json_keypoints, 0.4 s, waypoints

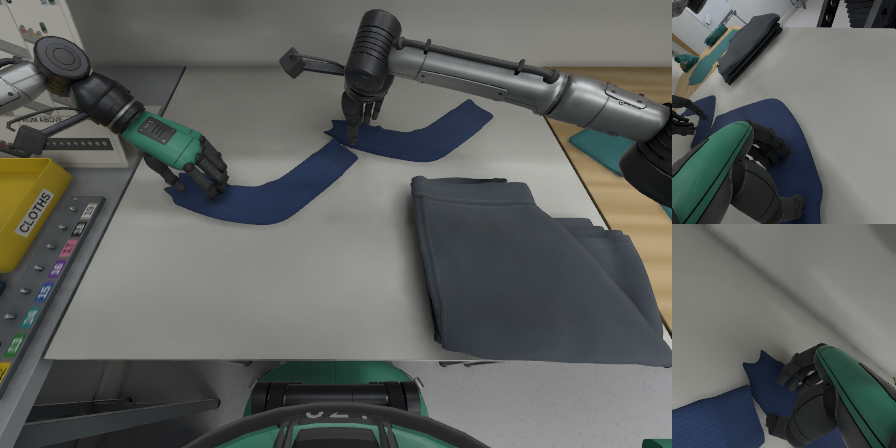R 598 -35 839, -2 1 -100, 100 -7 -2, 37, tips 15 21 124, 21 72 125, 4 73 125, -12 73 122, -28 75 109. L 465 252 816, -2 1 -100, 24 97 0, 50, tips 15 -14 124, 21 -79 126, 4 -79 125, -13 -80 122, -28 -82 110. Base. Head 0 48. Camera 162 0 1210, 51 0 -86, 0 -100 0
{"right": {"points": [600.5, -35.3, 959.2, 570.0, -32.6, 839.8, 626.5, -36.5, 838.7], "thumb": [14.9, 20.7, 124.0], "index": [21.3, 72.3, 125.3], "middle": [4.1, 72.5, 125.1], "ring": [-12.5, 72.7, 121.8], "little": [-27.5, 75.0, 109.4]}, "left": {"points": [466.7, 251.5, 936.1, 473.2, 286.2, 816.1, 456.0, 218.3, 816.0], "thumb": [15.3, -14.2, 124.0], "index": [21.2, -79.2, 125.9], "middle": [4.1, -79.2, 125.3], "ring": [-12.5, -80.2, 122.0], "little": [-27.9, -82.0, 109.6]}, "base": [0.0, 0.0, 0.000], "head": [-0.001, 0.837]}

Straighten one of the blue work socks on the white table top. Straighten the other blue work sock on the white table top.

{"right": {"points": [584.8, -18.7, 958.8, 554.7, -23.8, 839.3, 610.3, -12.1, 838.3], "thumb": [15.7, 21.1, 124.7], "index": [21.4, 72.1, 125.2], "middle": [4.1, 73.1, 124.9], "ring": [-12.5, 72.6, 121.8], "little": [-27.4, 74.4, 109.4]}, "left": {"points": [466.8, 251.7, 932.0, 473.0, 287.6, 812.4, 456.2, 219.7, 811.6], "thumb": [15.0, -14.1, 124.4], "index": [21.3, -79.5, 125.3], "middle": [3.3, -80.3, 126.2], "ring": [-12.6, -80.1, 122.0], "little": [-27.9, -81.8, 109.7]}, "base": [0.1, 0.1, 0.000], "head": [0.000, 0.838]}
